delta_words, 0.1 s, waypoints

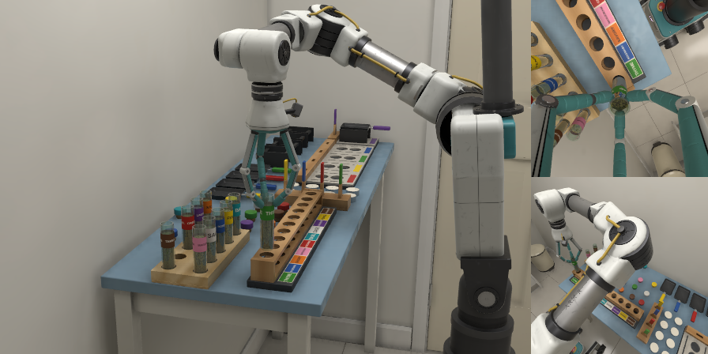R 3 440 1300, 0 100 0, 24 0 -97, 22, tips 0 -17 198, 15 9 199, -15 9 199. Base. Camera 1467, 0 29 96, 100 0 0

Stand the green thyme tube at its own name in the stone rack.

R left 1 down 15 tipaway 0 close 15t500515495i480488492m520488492 B500500500
